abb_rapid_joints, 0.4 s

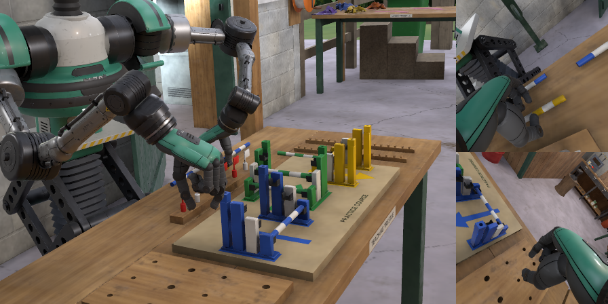R joints 56 11 -10 74 36 -90 -27, 640 -165 965, -1 0 -100, 77 64 -1, 12, tips 15 28 124, 15 66 125, 6 43 74, -10 40 66, -21 39 60. L joints 74 77 -96 124 103 -87 -120, 235 266 823, 0 0 -100, 96 27 0, 11, tips 18 -28 106, 17 -66 108, 6 -43 74, -9 -40 65, -22 -39 59. Torso joints 258. Base. Camera 1338 -812 1345, -67 68 -30, 73 68 -6
T_ROB_R: MoveAbsJ [55.6,11.1,-9.8,74.4,36.1,-89.9,-26.6], vmax, fine, tool0;
T_ROB_R: g_MoveTo 12.1;
T_ROB_R: Set_thumb [14.7,27.8,124.4];
T_ROB_R: Set_index [15.2,66.2,125.1];
T_ROB_R: Set_middle [6.4,43.4,74.1];
T_ROB_R: Set_ring [-9.9,40.0,65.6];
T_ROB_R: Set_little [-21.5,39.2,59.8];
T_ROB_L: MoveAbsJ [74.3,77.1,-96.5,124.4,102.7,-87.4,-119.9], vmax, fine, tool0;
T_ROB_L: g_MoveTo 11.3;
T_ROB_L: Set_thumb [17.7,-28.1,106.2];
T_ROB_L: Set_index [17.4,-65.6,107.9];
T_ROB_L: Set_middle [6.3,-43.0,74.3];
T_ROB_L: Set_ring [-9.5,-39.7,65.5];
T_ROB_L: Set_little [-21.7,-39.2,59.3];
Set_torso [257.7];
Set_base [0.0,0.0,0.0];

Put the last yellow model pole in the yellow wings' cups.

T_ROB_R: g_MoveTo 11.6;
T_ROB_R: Set_thumb [14.8,27.8,124.4];
T_ROB_R: Set_index [15.1,65.9,125.0];
T_ROB_R: Set_middle [6.4,43.5,74.3];
T_ROB_R: Set_ring [-9.9,40.0,65.1];
T_ROB_R: Set_little [-21.3,39.2,59.8];
T_ROB_L: MoveAbsJ [71.8,74.8,-97.6,121.4,100.6,-84.9,-121.1], vmax, fine, tool0;
T_ROB_L: g_MoveTo 8.2;
T_ROB_L: Set_thumb [17.7,-30.1,105.3];
T_ROB_L: Set_index [18.4,-63.6,106.9];
T_ROB_L: Set_middle [6.3,-43.2,73.7];
T_ROB_L: Set_ring [-9.5,-39.7,65.6];
T_ROB_L: Set_little [-21.5,-39.2,59.3];
Set_base [0.0,-0.1,0.0];
